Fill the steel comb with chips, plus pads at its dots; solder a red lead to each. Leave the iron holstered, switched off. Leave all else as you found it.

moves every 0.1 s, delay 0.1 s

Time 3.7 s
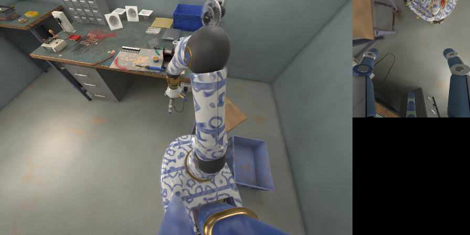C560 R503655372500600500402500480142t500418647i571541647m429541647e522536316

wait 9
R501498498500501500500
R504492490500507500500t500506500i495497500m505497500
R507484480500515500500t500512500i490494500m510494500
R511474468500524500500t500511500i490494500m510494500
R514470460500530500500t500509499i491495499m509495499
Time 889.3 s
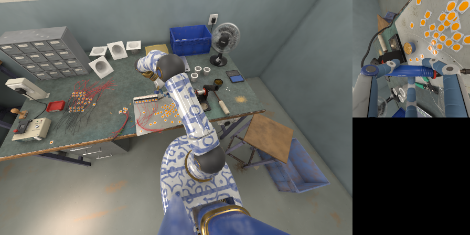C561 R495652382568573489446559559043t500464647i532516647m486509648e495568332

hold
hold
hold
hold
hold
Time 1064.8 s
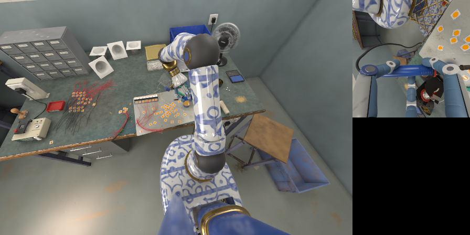C561 R520638356547573450494559580043t500464646i533515647m487508647e518549324

R531510489497518498500
R517508496497510498500
hold
hold
hold
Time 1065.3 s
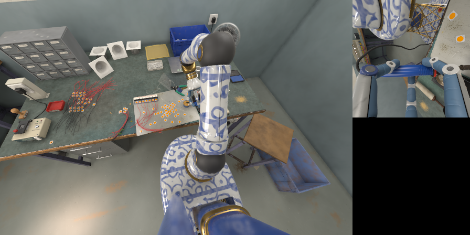C561 R534641350532571437517561578043t500464646i533515647m487508647e526549325

hold
hold
hold
hold
hold
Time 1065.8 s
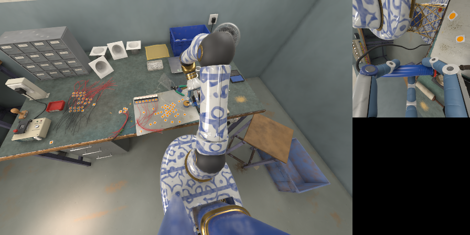C561 R534641350532571438516561578043t500464646i533515647m487508647e526549325

R500502501
R500504501
R500505501
R500503500
R500502500
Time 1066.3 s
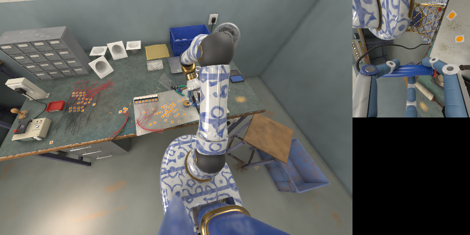C561 R534643350532571437516561578043t500464646i533515647m487508647e526550326

hold
hold
hold
hold
hold
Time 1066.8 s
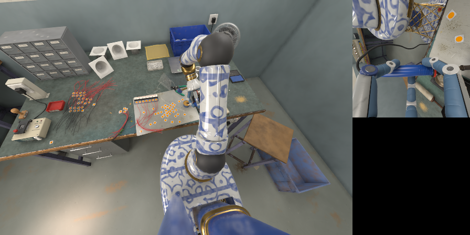C561 R534643350532571438516561578043t500464646i533515647m487508647e526550326

hold
hold
hold
hold
hold
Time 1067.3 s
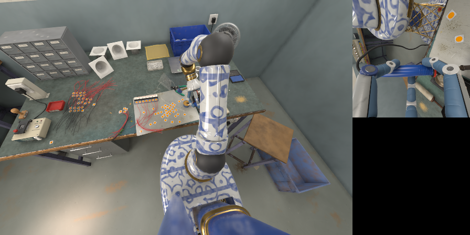C561 R534643350532571438516561578043t500464646i533515647m487508647e526550326

hold
hold
R501492498
R504487495
R511490484
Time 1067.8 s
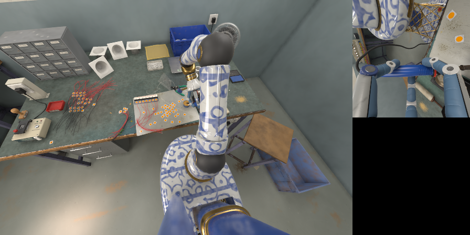C561 R534642350532571438516561578043t500464646i533515647m487508647e526549325

R517498473
R520506468
R518513471
R512518482
R506519491
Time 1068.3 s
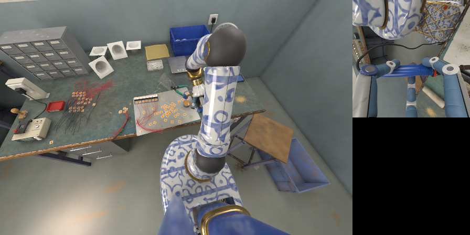C561 R542643338532571438516561578043t500464646i533515647m487508647e529543318

R502515497
R500509499
hold
hold
hold
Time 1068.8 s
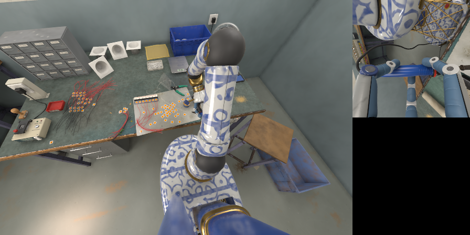C561 R543650335532571437516561578043t500464646i533515647m487508647e529545320

hold
hold
hold
hold
hold
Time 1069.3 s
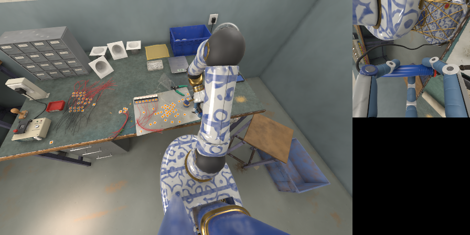C561 R543649335532571438516561578043t500464646i533515647m487508647e529545320

hold
hold
hold
hold
hold
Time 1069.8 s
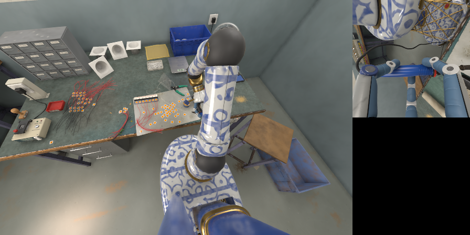C561 R543649335532571438516561578043t500464646i533515647m487508647e529545320

hold
hold
hold
hold
hold
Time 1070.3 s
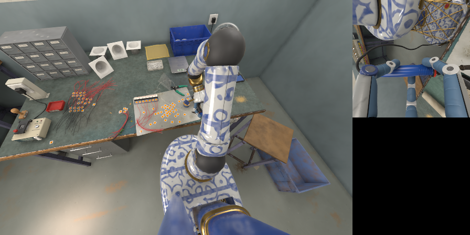C561 R543649335532571438516561578043t500464646i533515647m487508647e529545320

hold
hold
hold
hold
hold
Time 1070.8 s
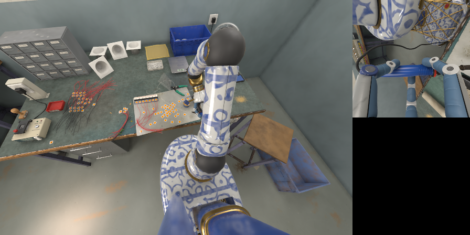C561 R543649335532571438516561578043t500464646i533515647m487508647e529545320

hold
hold
hold
hold
hold
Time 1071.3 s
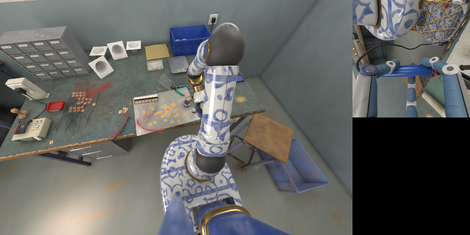C561 R543649335532571438516561578043t500464646i533515647m487508647e529545320

hold
hold
hold
hold
hold
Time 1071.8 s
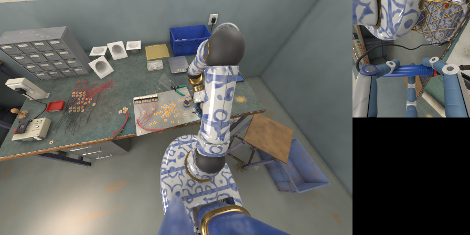C561 R543649335532571438516561578043t500464646i533515647m487508647e529545320

hold
hold
hold
hold
hold
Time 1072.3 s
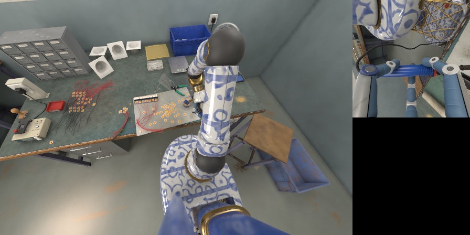C561 R543649335532571438516561578043t500464646i533515647m487508647e529545320

hold
hold
hold
hold
hold
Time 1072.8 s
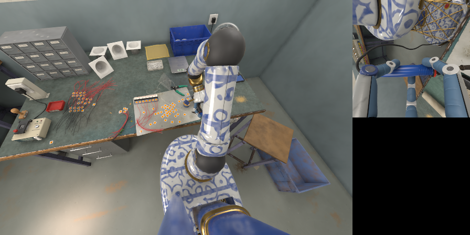C561 R543649335532571438516561578043t500464646i533515647m487508647e529545320

hold
hold
R500500500
hold
hold
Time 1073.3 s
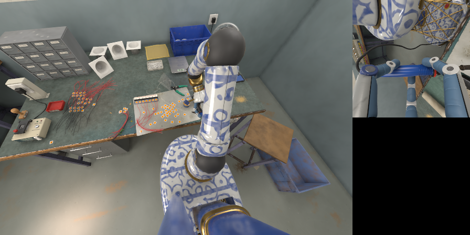C561 R543650335532571438516561578043t500464646i533515647m487508647e529545320

R500500500
hold
hold
hold
hold
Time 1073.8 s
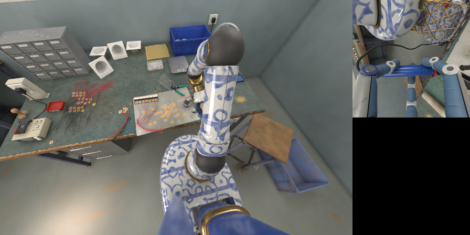C561 R543650335532571438516561578043t500464646i533515647m487508647e529545320

hold
hold
hold
hold
hold
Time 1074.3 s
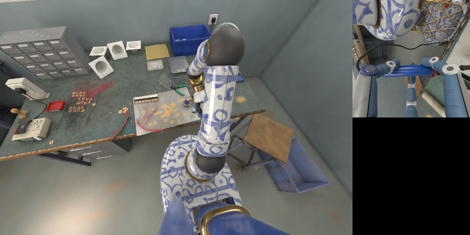C561 R543650335532571438516561578043t500464646i533515647m487508647e529545320

hold
hold
hold
hold
hold
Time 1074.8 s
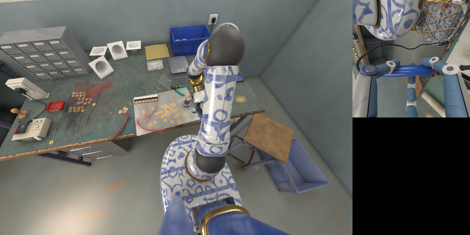C561 R543650335532571438516561578043t500464646i533515647m487508647e529545320

hold
R497488502502494501500
R491476504504488502500
R474473512502484502500
R459479521499482500500
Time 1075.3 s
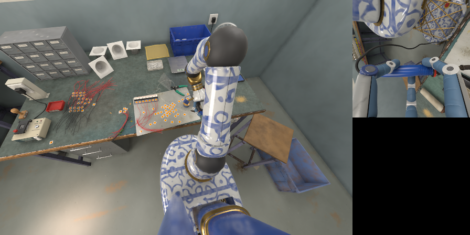C561 R541645336536573443509559581043t500464646i533515647m487508647e528542315

R450485527498483498500
R448489526498485498500
R448493526498486498500e477517519
R448496527499486499500
R448499527500485500500
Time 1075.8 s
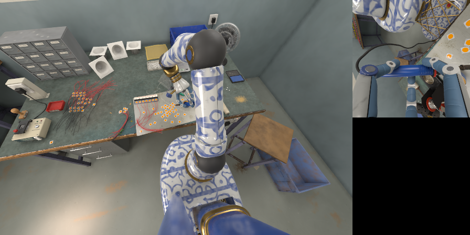C561 R518637350553571454487560579043t500464646i533515647m487508647e516546320

R448501526500484500500
R449505526501484501500
R449510526501484503500
R450513526501484504500
R450516525502484504500
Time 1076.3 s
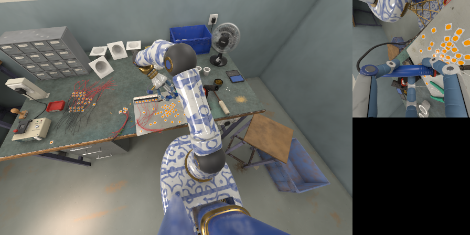C561 R491639364562572470465560572043t500464646i533515647m487508647e501559328

R450516525502485503500
R451516524501486501500
R459514520500489498500
R469511515500492496500
R483507508
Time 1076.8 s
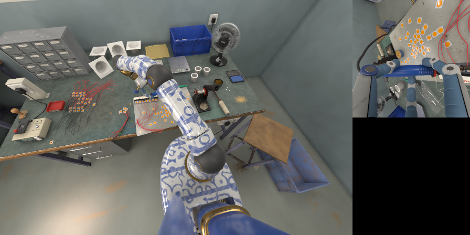C561 R468646376565575485447558562043t500464646i533515647m487508647e483580331

R494503503
R500500501501499499500
hold
R500500500
R501499500
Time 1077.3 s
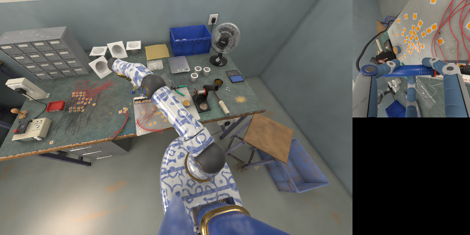C561 R462648379569572489446560560043t500464646i533515647m487508647e477588331

hold
hold
hold
hold
R503500501
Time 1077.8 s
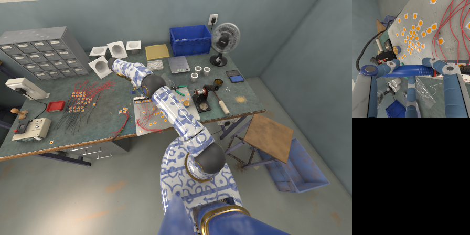C561 R462648379568572490446560560043t500464646i533515647m487508647e478588331

R506502503
R505503503
R502503501
R500502500
hold
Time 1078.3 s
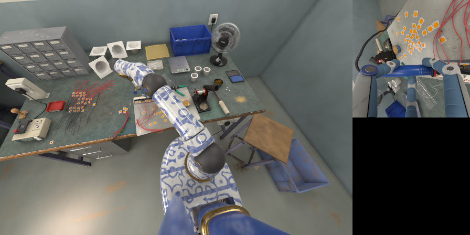C561 R464649380569572489446560560043t500464646i533515647m487508647e479587331

hold
hold
hold
hold
hold
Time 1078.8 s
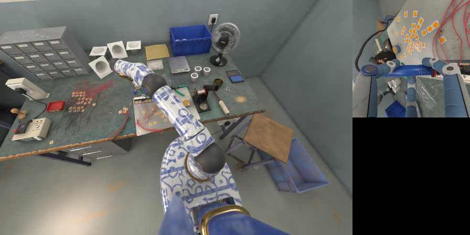C561 R464650380568572490446560560043t500464646i533515647m487508647e478588332

hold
hold
hold
hold
hold
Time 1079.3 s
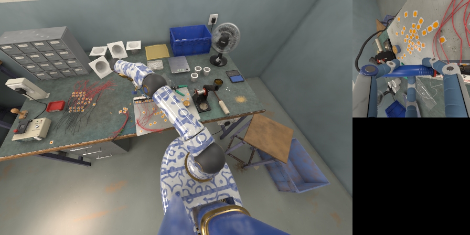C561 R464650380568572490446560560043t500464646i533515647m487508647e479588332

hold
hold
R500500499
hold
R499499498
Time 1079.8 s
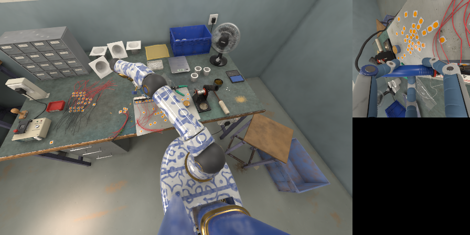C561 R464650380569572489446560560043t500464646i533515647m487508647e479588332

R498499498
hold
hold
hold
hold
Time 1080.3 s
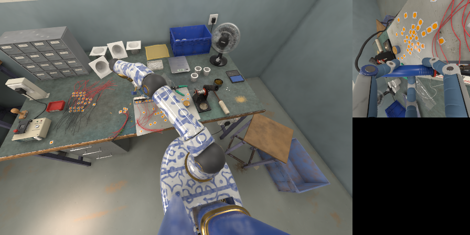C561 R463650379568572490446560560043t500464646i533515647m487508647e478587331

hold
hold
hold
R500498500
R500497500
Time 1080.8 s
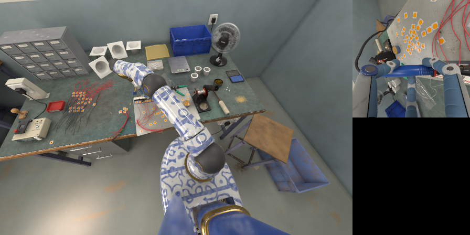C561 R463650379569572489446560560043t500464646i533515647m487508647e478587331

R498497499
R497499498
R497500498
hold
R500499500
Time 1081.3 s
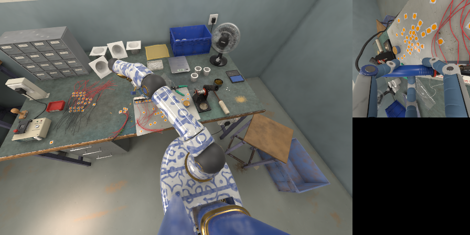C561 R462649378568572490446560560043t500464646i533515647m487508647e478588331

hold
hold
hold
R500501500
R501502500
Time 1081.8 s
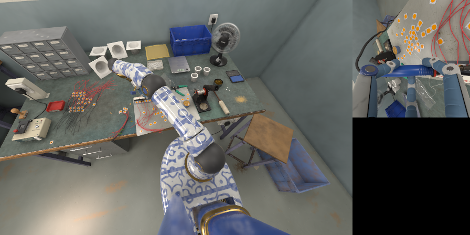C561 R462649378568572490446560560043t500464646i533515647m487508647e478588331

R501503500
R500502500
hold
R500501499
hold
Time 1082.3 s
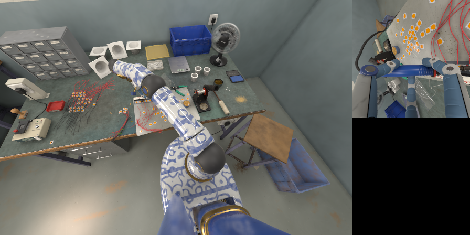C561 R462650379568572490446560560043t500464646i533515647m487508647e478588331

R500500500
hold
hold
hold
hold
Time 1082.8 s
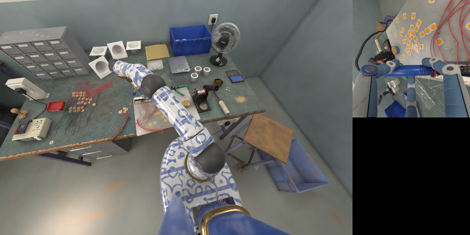C561 R462650379568572490446560560043t500464647i533515647m487508647e478588331

hold
hold
hold
hold
hold
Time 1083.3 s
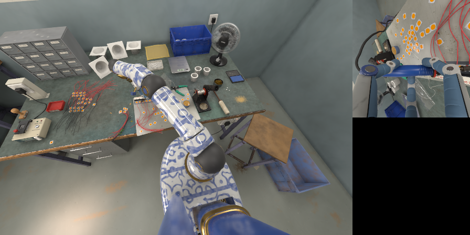C561 R462650379568572490446560560043t500464647i533515647m487508647e478588331

hold
hold
hold
hold
hold
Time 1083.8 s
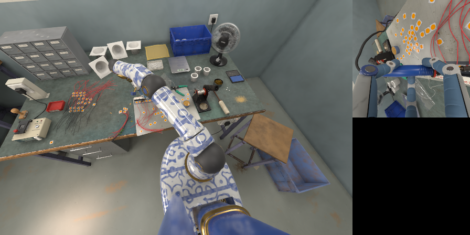C561 R462650379568572490446560560043t500464647i533515647m487508647e478588331

hold
hold
hold
hold
hold
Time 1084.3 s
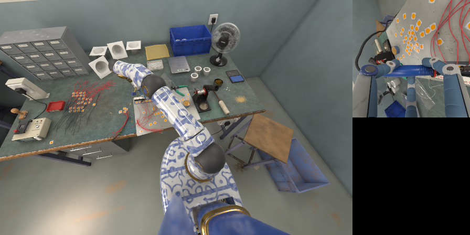C561 R462650379568572490446560560043t500464647i533515647m487508647e478588331

hold
hold
hold
hold
hold
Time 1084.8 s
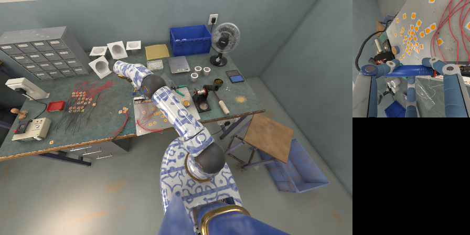C561 R462650379568572490446560560043t500464647i533515647m487508647e478588331

hold
hold
hold
hold
hold
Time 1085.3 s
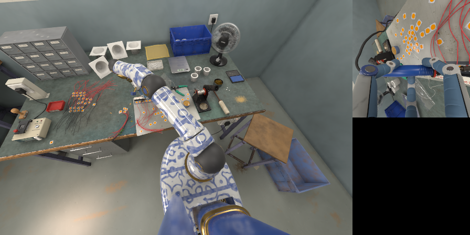C561 R462650379568572490446560560043t500464647i533515647m487508647e478588331

hold
hold
hold
hold
hold
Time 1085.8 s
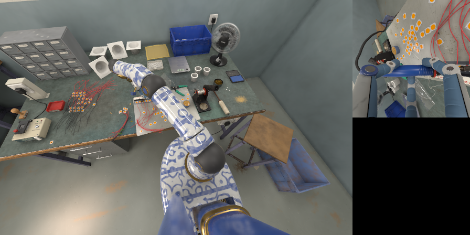C561 R462650379568572490446560560043t500464647i533515647m487508647e478588331

hold
hold
hold
hold
hold
